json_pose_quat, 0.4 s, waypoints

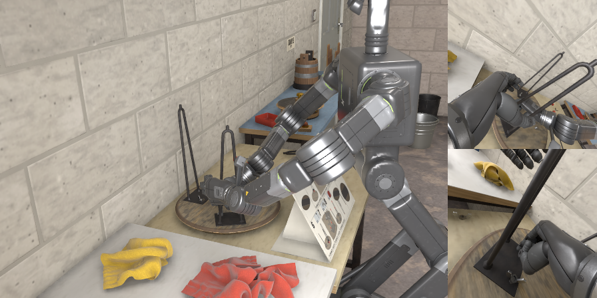R 476 3 43, 26 18 -95, 91 29 30, 0, tips 22 44 80, 18 46 124, 6 44 75, -10 40 66, -22 39 60. L 452 105 218, -19 -95 -23, -98 19 4, 80, tips 15 1 124, 21 -94 125, 4 -94 126, -13 -95 122, -27 -95 107. Base. Camera 381 1360 818, 5 -93 -37, -100 -4 -4
{"right": {"position": [0.476, 0.003, 0.043], "rotation": [0.054, 0.576, 0.802, 0.151], "gripper": 0.000, "thumb": [0.022, 0.044, 0.080], "index": [0.018, 0.046, 0.124], "middle": [0.006, 0.044, 0.075], "ring": [-0.010, 0.040, 0.066], "little": [-0.022, 0.039, 0.060]}, "left": {"position": [0.452, 0.105, 0.218], "rotation": [0.488, 0.510, -0.597, 0.381], "gripper": 0.080, "thumb": [0.015, 0.001, 0.124], "index": [0.021, -0.094, 0.125], "middle": [0.004, -0.094, 0.126], "ring": [-0.013, -0.095, 0.122], "little": [-0.027, -0.095, 0.107]}, "base": [0.000, 0.000, 0.000]}

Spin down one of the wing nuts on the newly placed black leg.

{"right": {"position": [0.475, 0.002, 0.043], "rotation": [0.057, 0.576, 0.802, 0.148], "thumb": [0.022, 0.044, 0.081], "index": [0.015, 0.055, 0.126], "middle": [0.006, 0.044, 0.074]}, "left": {"middle": [0.004, -0.093, 0.125], "ring": [-0.013, -0.094, 0.122]}}
